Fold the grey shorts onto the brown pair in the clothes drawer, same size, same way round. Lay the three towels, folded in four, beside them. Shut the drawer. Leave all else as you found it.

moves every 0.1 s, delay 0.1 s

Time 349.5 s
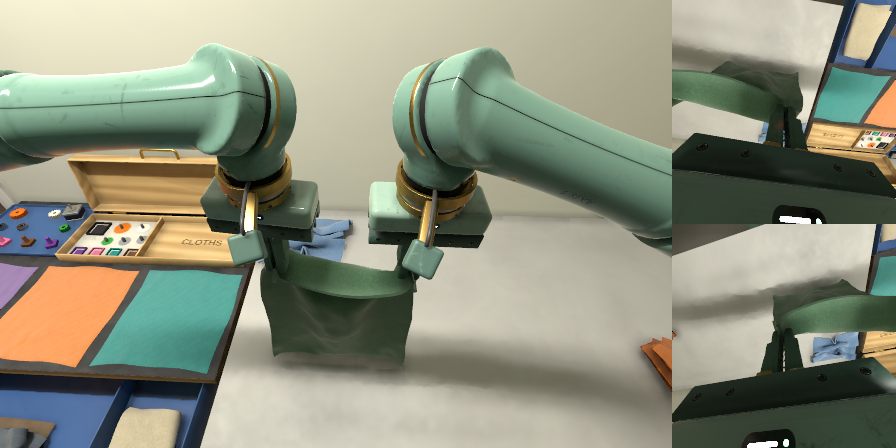C543 R527579309500600509400500506004e595546288 L486579313501600509401500512004e414531314 E511543

R523489473e527480486 L522490471499495500500
R522492474499501500500e525483485 L521491472499495500500
R514495483 L513495482
L504498494500499499500
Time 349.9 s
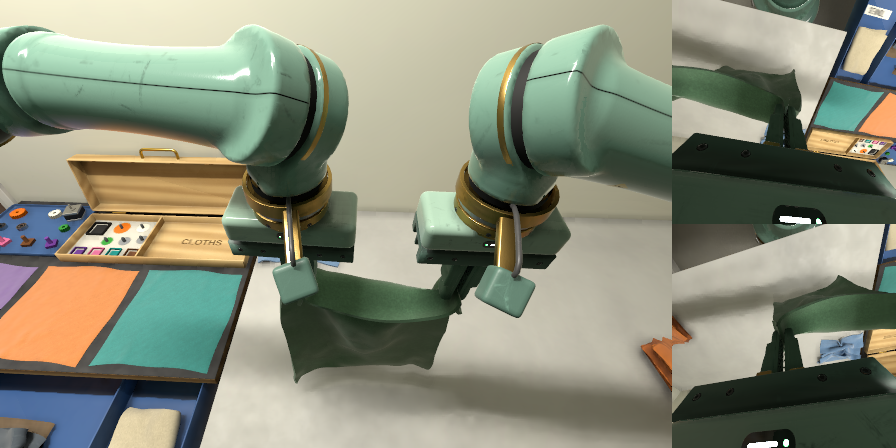C543 R535576300500600509400499507004e605540283 L494576303500600509400499507004e424524316 E511543

hold
hold
hold
hold
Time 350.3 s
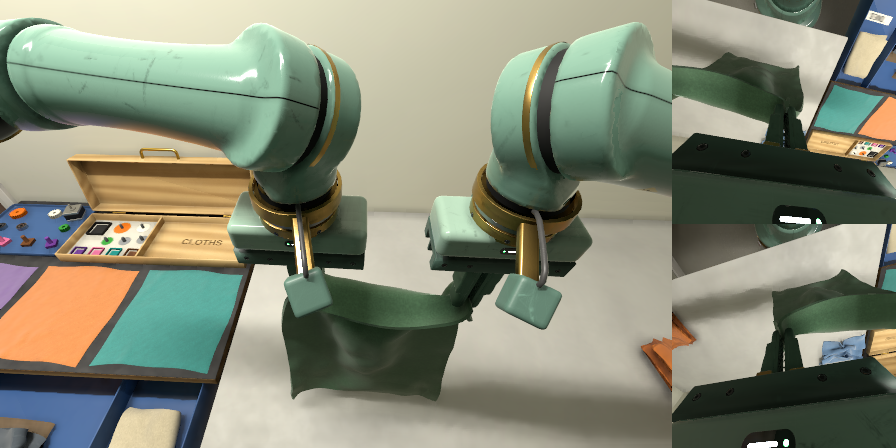C543 R536576300500600508400500507004e605539283 L494576302501600508400500507004e424524315 E511543

R501500499 L502499499
R501500499 L502499499500499500500
hold
hold
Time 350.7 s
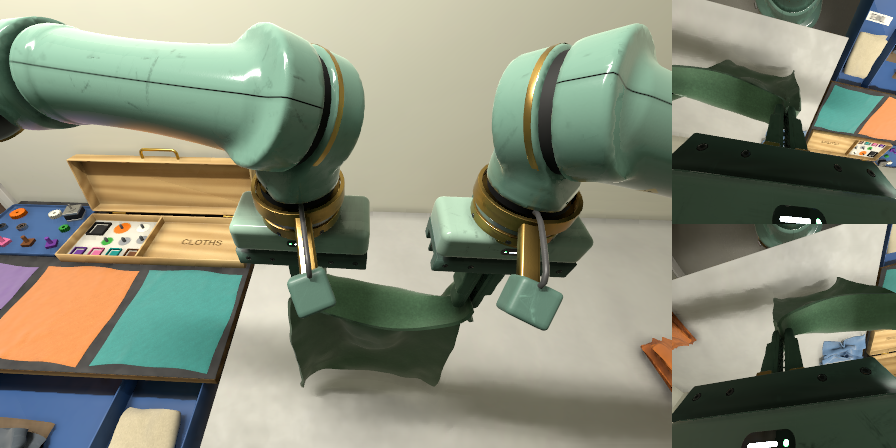C543 R536576299500600508400500507004e605539283 L495576302501600508400500506004e425524316 E511543

hold
hold
hold
hold
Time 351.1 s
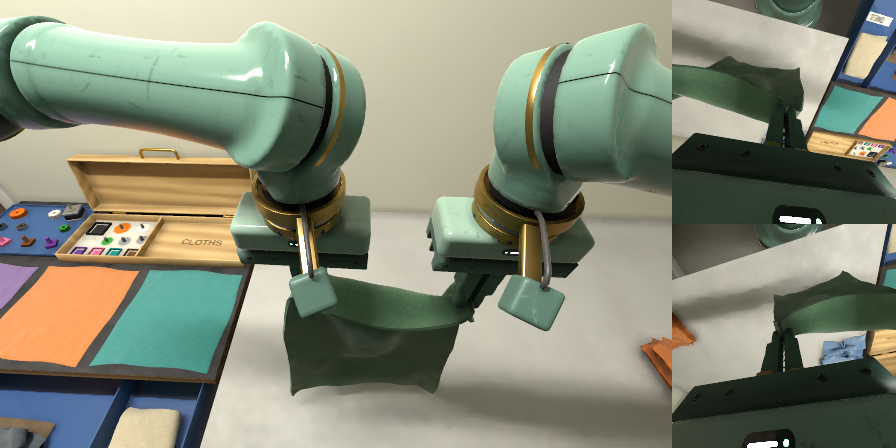C543 R536576299500600508400500507004e605539283 L495576302501600508400500506004e425524316 E511543

hold
hold
hold
hold
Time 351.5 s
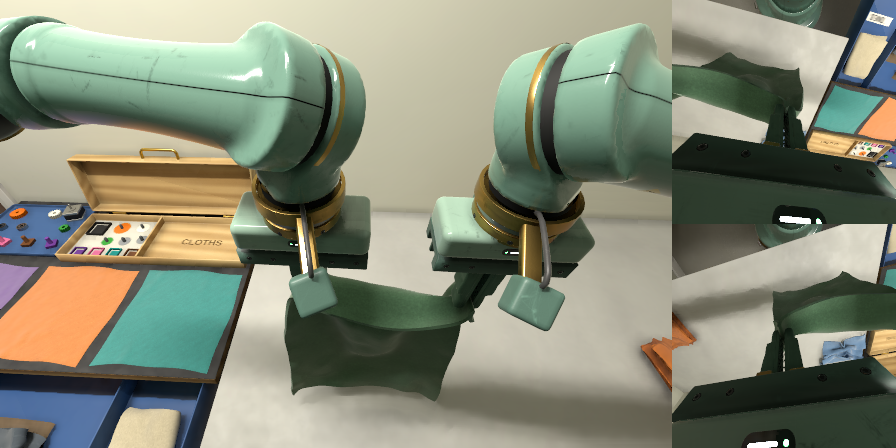C543 R536576299500600508400500507004e605539283 L495576302501600508400500506004e425524316 E511543

hold
hold
hold
hold
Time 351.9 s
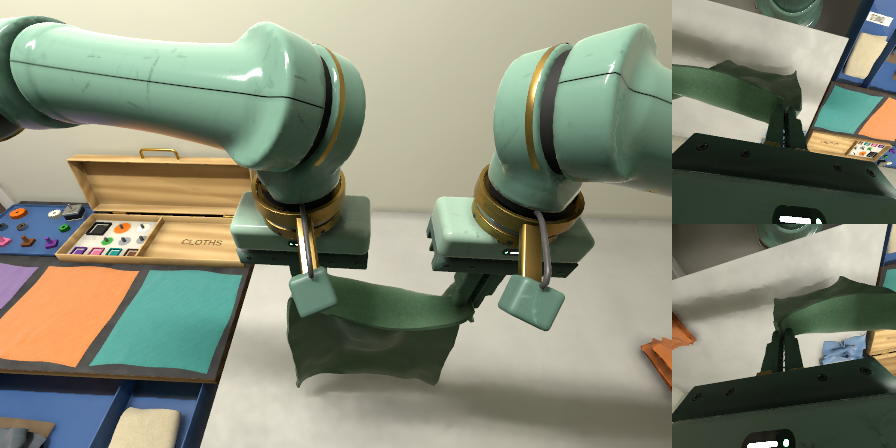C543 R536576299500600508400500507004e605539283 L495576302501600508400500506004e425524316 E511543

hold
hold
hold
hold
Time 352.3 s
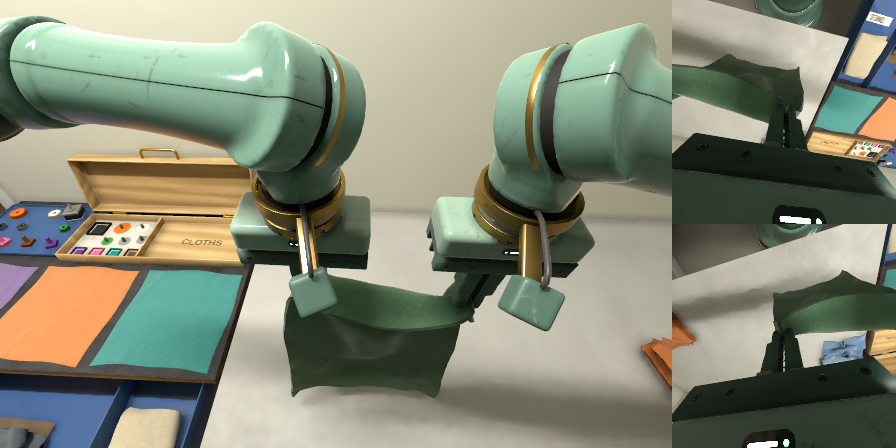C543 R536576299500600508400500507004e605539283 L495576302501600508400500506004e425524316 E511543

hold
R500509499e500500499 L499509499e500511502
R501518498e501516499 L498519498
R502523498 L498523498
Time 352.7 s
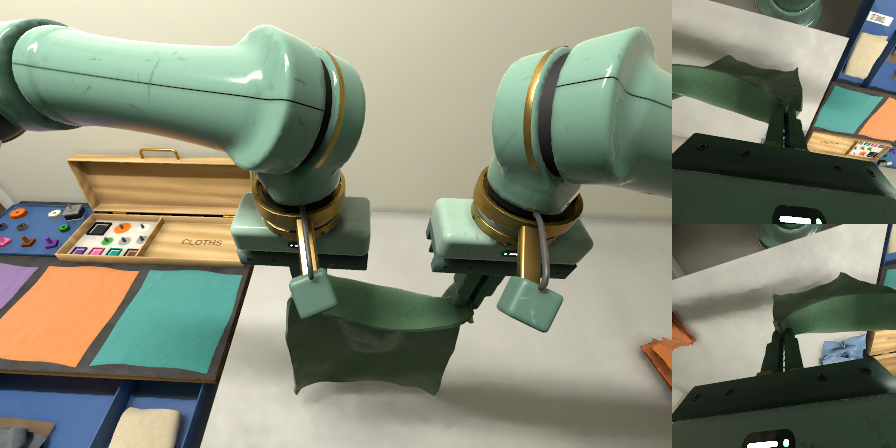C543 R536579299501600508400500507004e606542283 L495579302501600508400500506004e425528317 E511543

R502523499 L498523499
R502521506501500499500 L499521506501500500500
R501520514502500499500 L500520514502500500500
R501519519502500500500 L501520519502499500500
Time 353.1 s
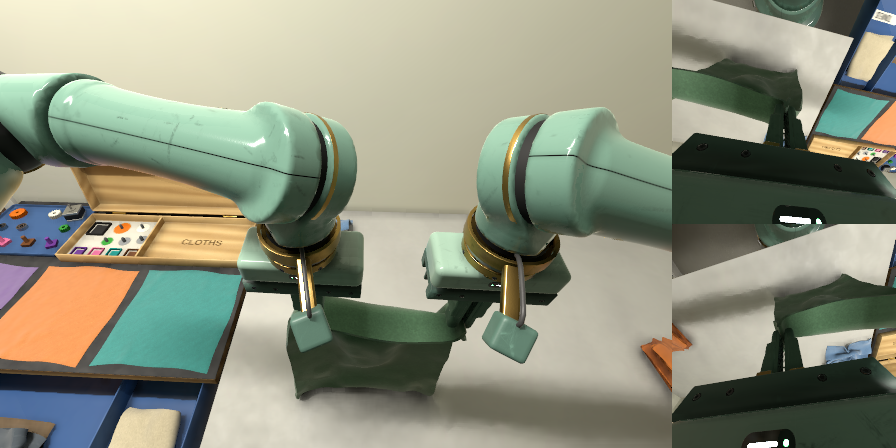C543 R537588301501600509400500507004e605551282 L494588304501600509400500507004e424536317 E511543

R502519520503500500500e495525498 L501519520502499500500
R502519520503500500500 L501519520503500500500
R501519519503500500500 L501519519503500500500
R501518520503500500500 L501519520503499500500e498521499
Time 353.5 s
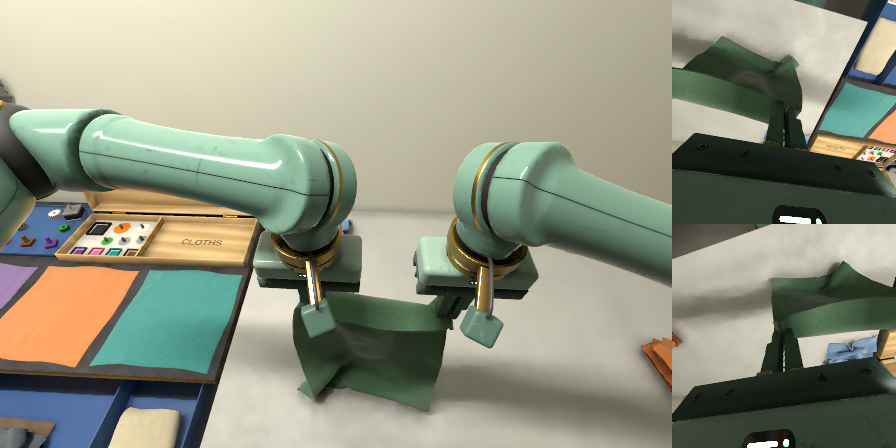C543 R538597309501599512400500507004e604561281 L495597312500599512400499507004e423543317 E511543

R501518521503500500500 L501519521503499499500
R502519522503500500500 L502519522
R502519522503500499500e490523496 L502518522502500500500
R502518522503500499500 L501518521503500500500
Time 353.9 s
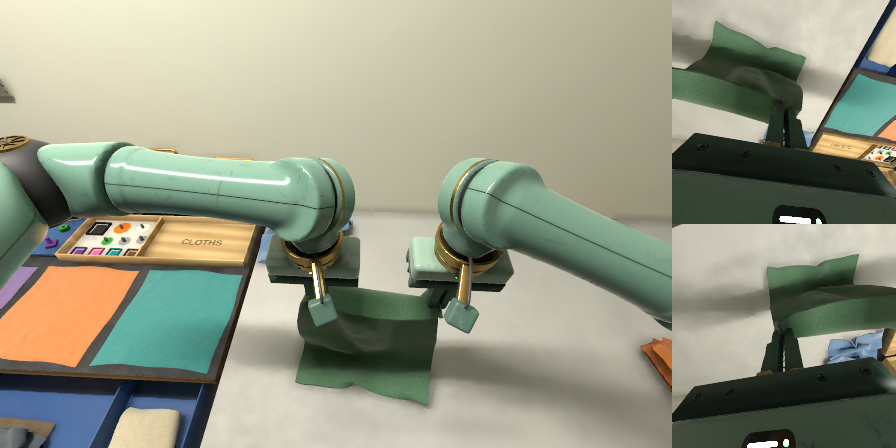C543 R538606319501599515400500506004e600571279 L495606322501599515400500506004e423552316 E511543

R502518522503500500500 L501518522503500500500
R501518523503500500500 L501518523503499500500
R502518524503500500500 L502518523503499499500
R502517524503500500500 L502518523503500499500
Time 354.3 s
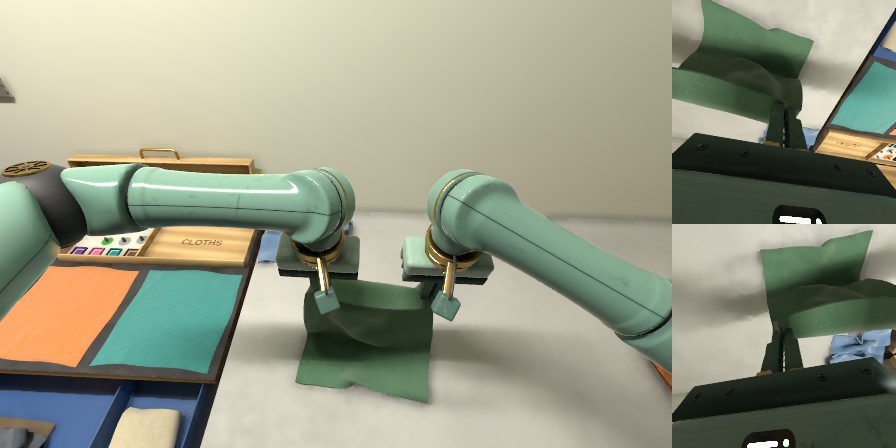C543 R539614329501598518400500506004e595578278 L496614331501598518400499506004e424559315 E511543

R502518524503500500500 L502518524503500500500
R502517524503500500500 L501517525503500500500
R502517525503501500500 L501517525
R502517526503501500500 L502517525503499499500
